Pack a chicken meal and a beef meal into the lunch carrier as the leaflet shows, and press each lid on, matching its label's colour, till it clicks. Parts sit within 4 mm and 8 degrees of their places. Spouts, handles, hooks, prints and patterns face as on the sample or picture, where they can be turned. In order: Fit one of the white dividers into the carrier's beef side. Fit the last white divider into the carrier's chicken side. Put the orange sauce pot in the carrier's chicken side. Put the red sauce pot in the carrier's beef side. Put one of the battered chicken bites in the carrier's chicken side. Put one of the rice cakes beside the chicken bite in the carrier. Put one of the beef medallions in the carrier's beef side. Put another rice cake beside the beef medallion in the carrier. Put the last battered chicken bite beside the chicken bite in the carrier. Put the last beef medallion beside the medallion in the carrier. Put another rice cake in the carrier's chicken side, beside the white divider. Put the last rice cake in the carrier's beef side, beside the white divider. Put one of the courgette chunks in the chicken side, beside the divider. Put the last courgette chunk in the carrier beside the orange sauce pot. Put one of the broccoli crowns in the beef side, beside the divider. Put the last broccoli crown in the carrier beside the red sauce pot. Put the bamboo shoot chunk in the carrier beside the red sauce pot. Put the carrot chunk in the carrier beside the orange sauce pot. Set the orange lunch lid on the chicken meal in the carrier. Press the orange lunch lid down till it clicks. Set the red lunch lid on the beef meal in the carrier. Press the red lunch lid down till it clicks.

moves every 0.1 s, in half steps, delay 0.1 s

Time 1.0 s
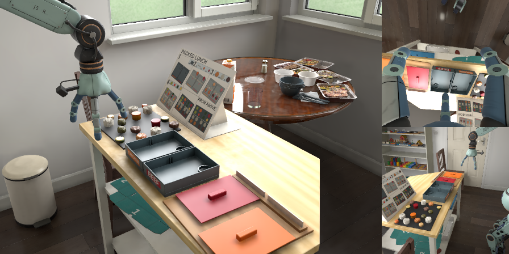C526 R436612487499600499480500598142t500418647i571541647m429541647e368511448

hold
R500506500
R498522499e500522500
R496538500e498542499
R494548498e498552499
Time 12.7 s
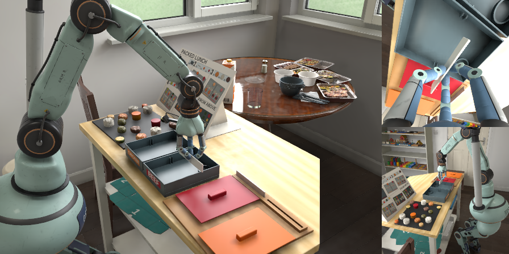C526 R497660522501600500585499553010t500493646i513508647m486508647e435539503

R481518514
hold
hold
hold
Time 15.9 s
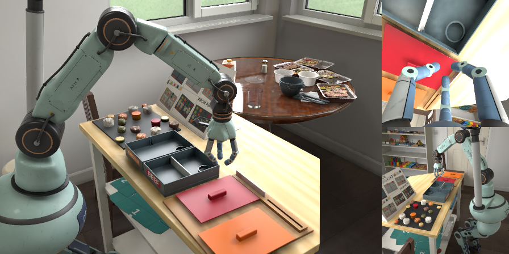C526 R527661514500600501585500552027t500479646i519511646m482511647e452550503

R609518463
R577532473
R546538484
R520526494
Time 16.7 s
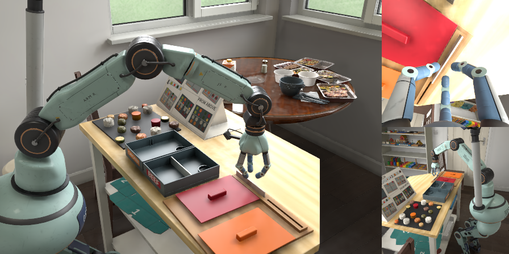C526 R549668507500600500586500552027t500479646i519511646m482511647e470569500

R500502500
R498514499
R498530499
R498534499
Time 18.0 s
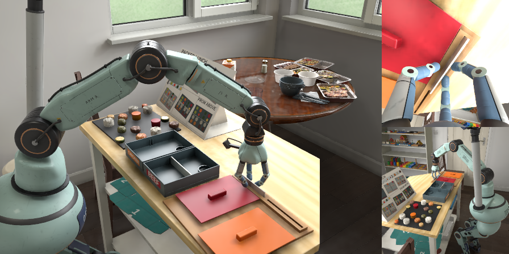C526 R549676507500600500586500551026t500479646i518511646m482511647e472573501

Rt500512500
Rt500509499
hold
Rt500506497i499499500m501498500
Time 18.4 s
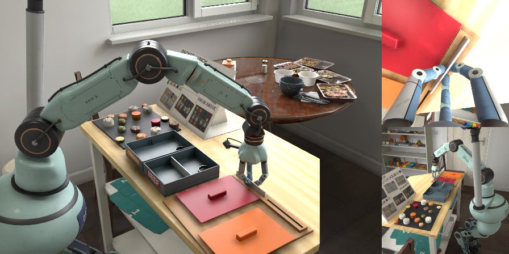C526 R549676507500600500586500551012t500491647i514509647m486509647e472573501

Rt500508496i498497500m501497499
Rt500509495i498496500m502496499
Rt500510494i497495499m502494498
Rt500510494i497494498m502493498
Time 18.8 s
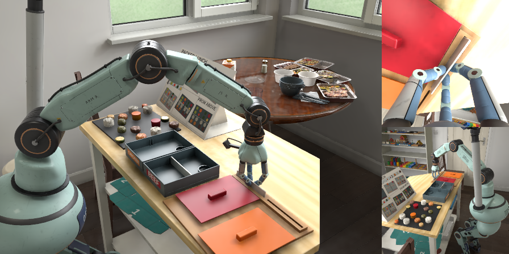C526 R549676507500600500586500551010t500493646i514509648m486509647e472573501

Rt500510494i497493497m502492497
hold
hold
R500486500
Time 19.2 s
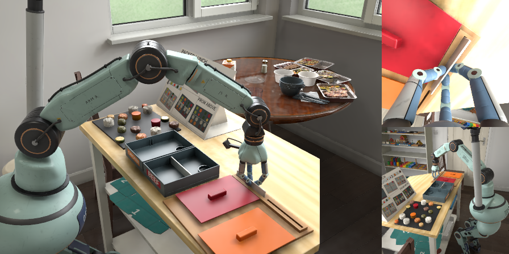C526 R549676507500600500586500551010t500493646i513508647m486508647e472573501

R499470502
R491448506
R479434515
R452438533
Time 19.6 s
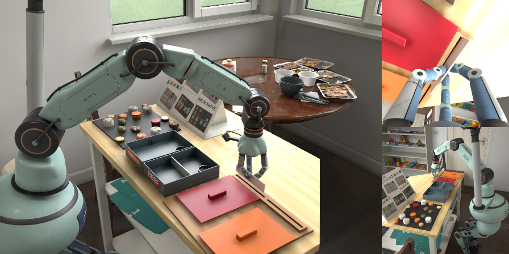C526 R547668507500600500586500551010t500493646i513509647m486508646e470569501

R427454550
R410474561500498500500
R403490566
R403498566
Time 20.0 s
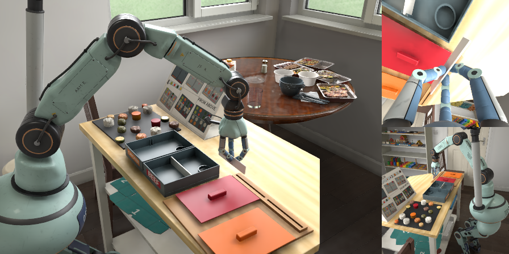C526 R531659519501600500585499552010t500493646i513509647m486508646e457555504

R404500567
R404500567
R403500566
R403500566
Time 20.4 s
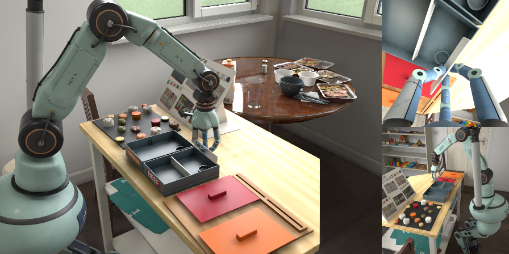C526 R510659533501600499585499552010t500493646i513509647m486508646e445546508

R403500566501498503500
R404500567
R404502567
R406504565
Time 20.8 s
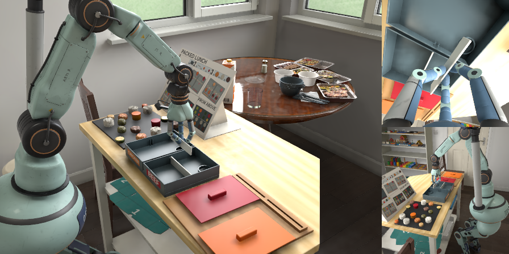C526 R488659548501600499585500553010t500493646i513509647m486508646e434540511

R413506561
R435516546
R457524529
R481518514
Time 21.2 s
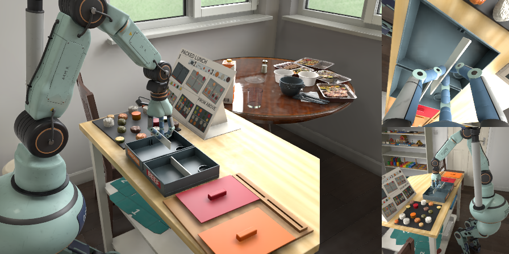C526 R471662559501600499585500553010t500493646i513509647m486508646e428538514

hold
R500500500502498501500
R500500500
hold
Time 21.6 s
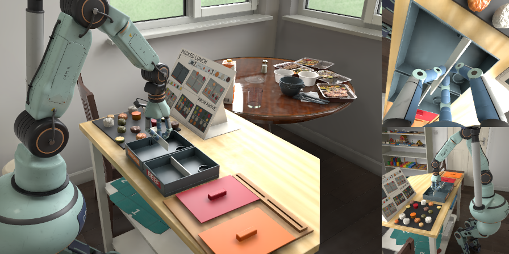C526 R470663560500600500585500553010t500493646i513509647m486508646e429539515

R500500500501500498500
R499500497505500492500
R498502496509498487500
R498512499508498488500
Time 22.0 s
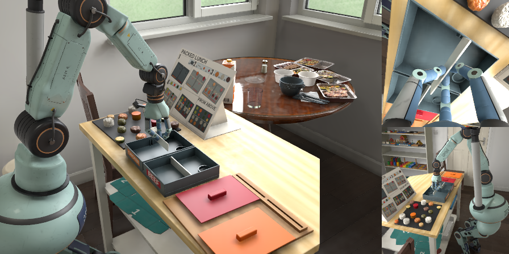C526 R470664560504600503584495553010t500493646i513509647m486508646e428538514

R500524500
R502524501
R502514501
R500508500
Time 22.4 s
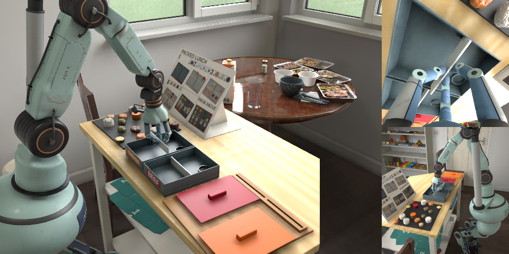C526 R470668560508600505584491554010t500493646i513509647m486508646e428538515

R502506501
R502510501
R500514500
R500518500
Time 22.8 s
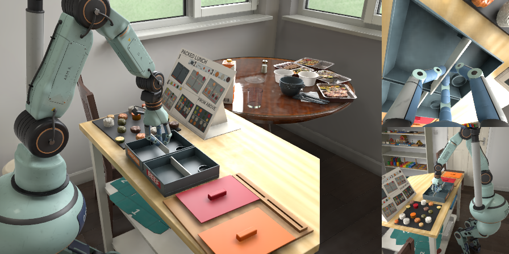C526 R470670560508600505584491554010t500493646i513509647m486508646e429539516

R500522500
R500520500
R500514500
R500508500
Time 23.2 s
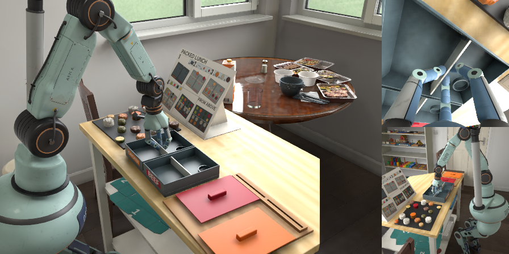C526 R470674560508600505584491554010t500493646i513508647m486508646e432541518

hold
hold
Rt500490500i499500500m501500500
Rt500491498i499500500m501500500
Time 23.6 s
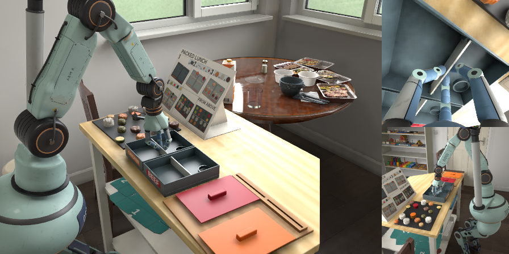C526 R470675560508600505584491554010t500493646i513508647m486508646e432541519

Rt500491498i500501500m500501500
Rt500489499i501500500m499500500
Rt500483502
Rt500480503i501500500
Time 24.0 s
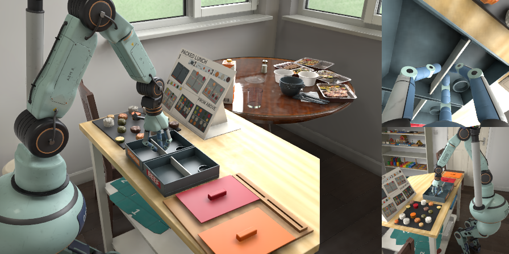C526 R470675560508600505584491554019t500479644i513509647m486508646e432541519

Rt500479502i501500500
hold
hold
hold
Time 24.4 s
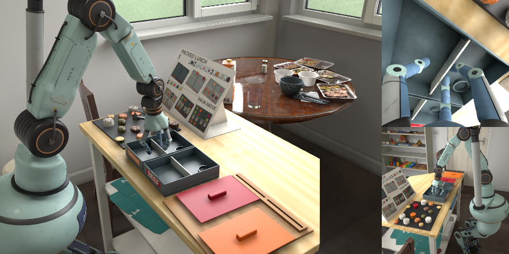C526 R470675560508600505584491554035t500456646i514509647m486508646e432541519

hold
R500490500
R500480500
R498466499
R498454503500498500500t500499500
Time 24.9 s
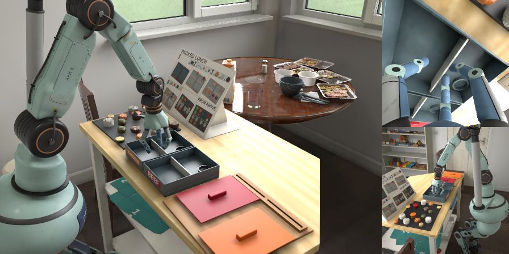C526 R470673560508600505584491554036t500455646i514509647m486508646e431540517

R489446528497488501500i501500500m499500500
R475448560494476501500
R464466589494466501500
R459490604494462501500
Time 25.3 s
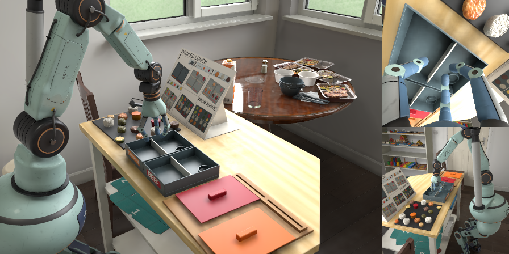C526 R467662567507600504578492561037t500454646i514509647m485508646e426538515

R456500612494456501500
R456502612494452501500
R454500611496450502500
R454500611496450502500
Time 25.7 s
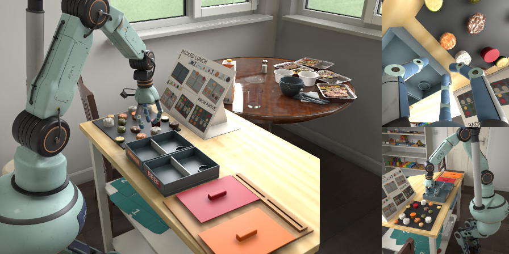C526 R458660590506600501554496584038t500454646i515509647m485508647e426542528

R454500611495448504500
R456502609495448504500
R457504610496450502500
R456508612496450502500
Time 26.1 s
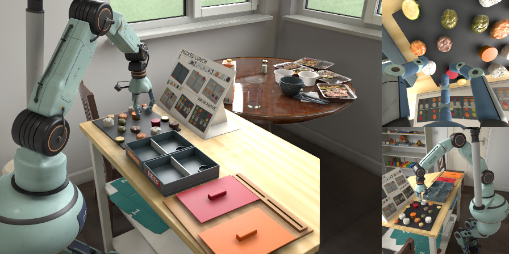C526 R448660614504600498518501598038t500454646i515509647m485508647e425551545

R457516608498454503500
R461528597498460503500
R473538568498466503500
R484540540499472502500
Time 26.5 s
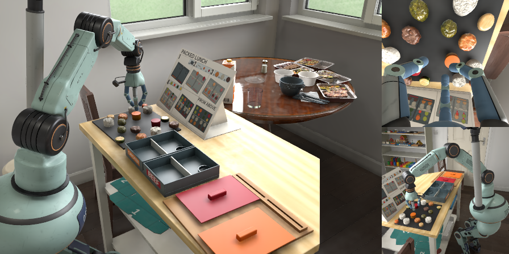C526 R439664638502600495483505598038t500454646i515509647m485508647e421566562

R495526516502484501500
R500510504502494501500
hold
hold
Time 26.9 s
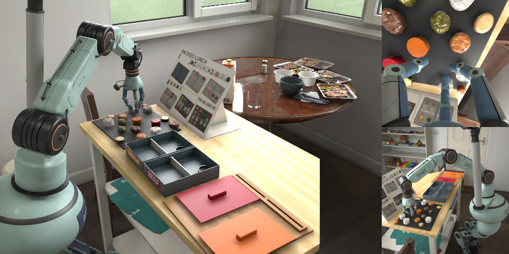C526 R436670643502600495470505595038t500454646i515509647m485508647e420573567

R503500488500498500500
R504498472500494500500
R508498455500490500500
R509500442500490500500
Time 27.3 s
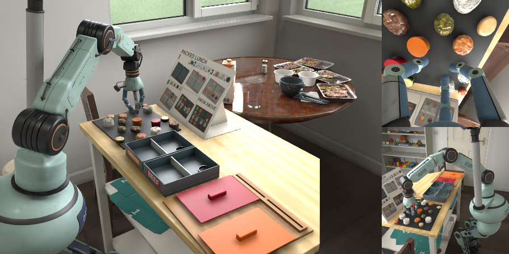C526 R437670640502600495467505594038t500454646i515509647m485508647e421571565

R509500442500490500500
R507498452500492500500
R504500472498496499500
hold
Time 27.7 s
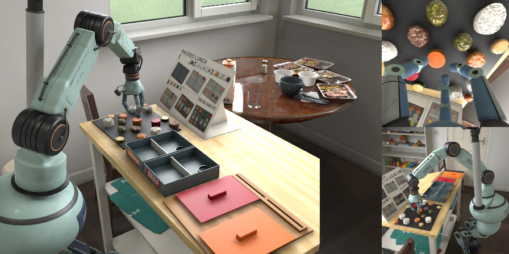C526 R439669628502600496461505592038t500454646i515509647m485508647e422562558

R500500500
hold
R500502500
R500514500
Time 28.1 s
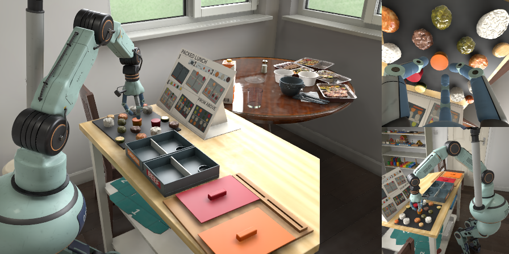C526 R439669627502600495460506592038t500454646i515509647m485508647e422562557

R501524503
R501526503
R500522500
R500516500
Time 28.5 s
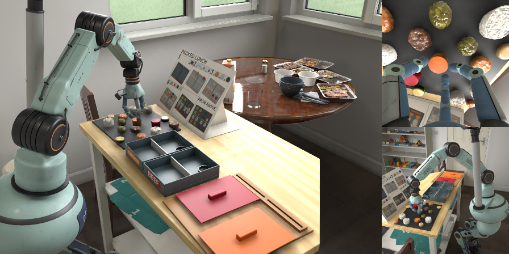C526 R439674627502600495460506592038t500454646i515509647m485508647e423564559

R500510500
hold
hold
hold
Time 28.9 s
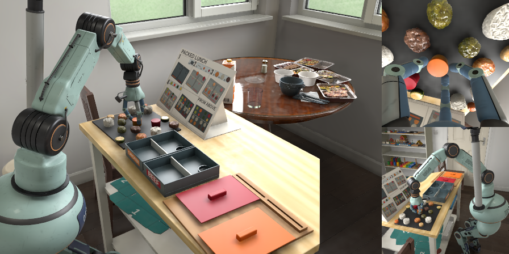C526 R439676627502600495460506592038t500454646i515509647m485508647e423565560

Rt500503500i495497499m504498500
hold
Ri496498500m504498500
Rt500504500i496497500m504498500
Rt500505500m505497499
R500502500t500507500i495495499m505497499
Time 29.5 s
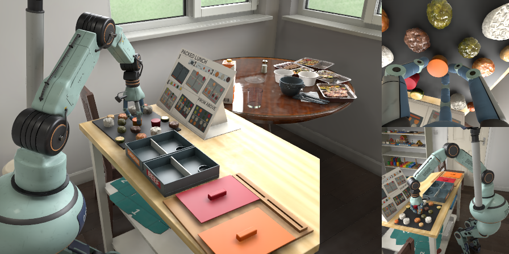C526 R439676627502600495460506592032t500455647i511507648m488507648e423565560

Rt500508500i494494497m506496498
Rt500509499m507495496
Rt500510498i497495497m505495496
hold
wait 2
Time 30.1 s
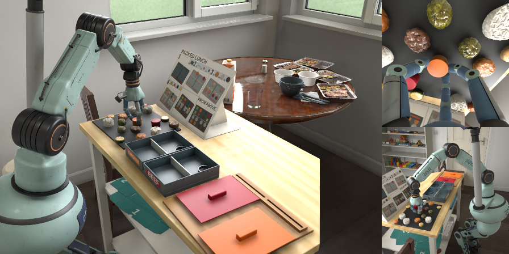C526 R439676627502600495460506592030t500457647i511507648m490507647e423565560

R499486502
R500470500502498501500
R503450495502494501500
R511434486500490500500
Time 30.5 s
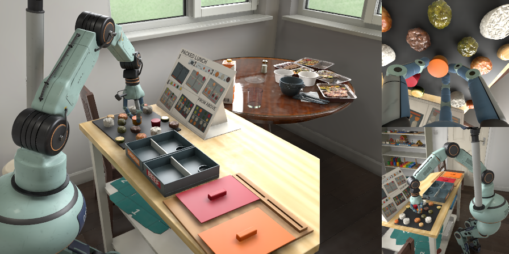C526 R439673628502600495460505591030t500457647i512507648m490507647e423563559

R529436462498484499500
R550448434498480499500
R563470417500476500500
R567490410499474497500
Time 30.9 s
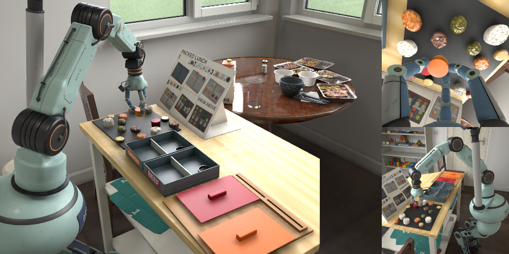C526 R445660619503600495450505586030t500457647i512507648m490507647e424554549

R569500409498472496500
R569500409497472498500
R569500409498472499500
R570500410498472499500
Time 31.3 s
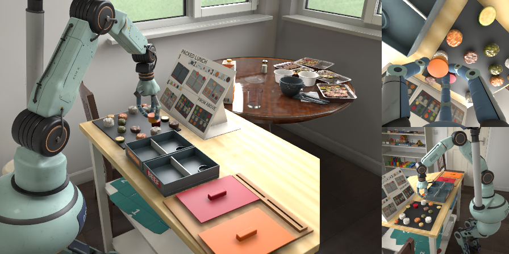C526 R460659599505600496433506574030t500457647i512507648m490507647e428547536

R570500410497472498500
R569500409498472496500
R566504412498474496500
R562512419497476498500
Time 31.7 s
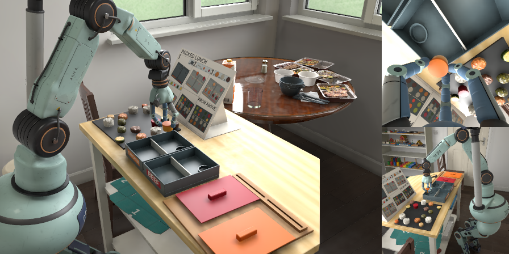C526 R475659579506600497419507558030t500457647i512507648m490507647e432543525

R546522439497480498500
R528530464497484498500
R511522483
hold
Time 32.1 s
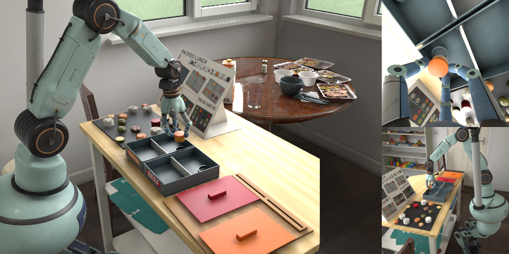C526 R486664566508600496411509544030t500457647i512507648m490507647e435544521

hold
hold
R503514499498500499500
R506530499497500498500
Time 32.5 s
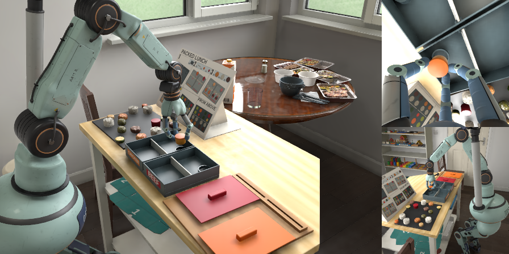C526 R486664565508600496411509544030t500457647i512507648m490507647e436544521

R503534499
R500526500
R500518500
R500514500
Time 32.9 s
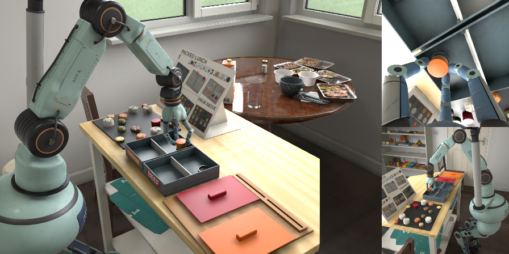C526 R487671565509599494411510544030t500457647i512507648m490507647e439547524

R500512500
R500510500
R500508500
R500506500
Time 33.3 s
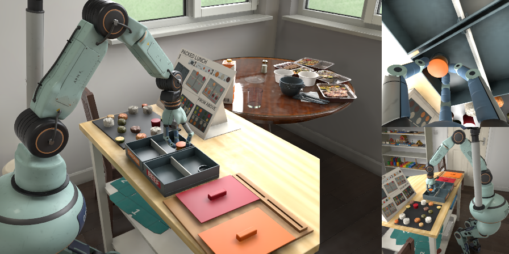C526 R487674565509599494411510544030t500457647i512507648m490507647e440548525

R500504500
hold
hold
Rt500497500i504502500m496502500
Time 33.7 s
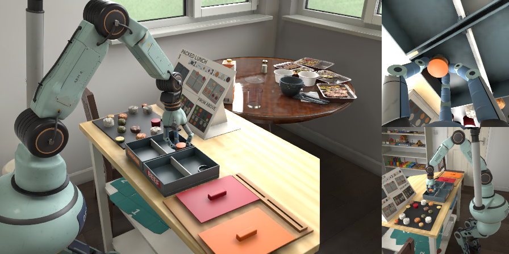C526 R487675565509599495411511544030t500457647i512507648m490507647e440548525

Rt500496500
Rt500495500i504502500m496502500
Rt500498500i503502500m496502500
Rt500501500
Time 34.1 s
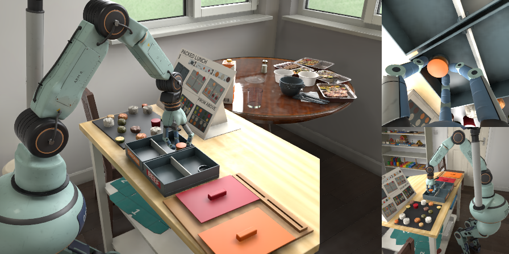C526 R487675565509599495411511544038t500453647i515509648m487509647e440548525

Rt500503500i501500499m498500500
hold
hold
hold
R500492500
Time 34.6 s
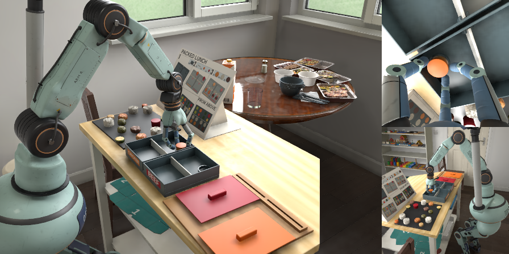C526 R487674565509599495411511544040t500454647i516509647m484510647e440548525

R500480500
R500466500
R498456506
R485448531499500502500
